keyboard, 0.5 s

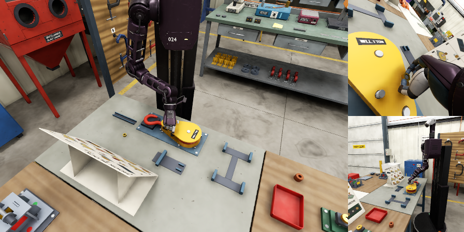R 5 725 618, 0 100 0, 3 0 -100, 7, tips 15 26 90, 15 53 92, 5 38 53, -8 36 47, -18 35 43. Base. Camera 787, 1 71 71, 100 -2 0

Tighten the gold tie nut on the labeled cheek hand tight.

> a1 q4 z7 thumb -1 -15 6 index -3 17 7
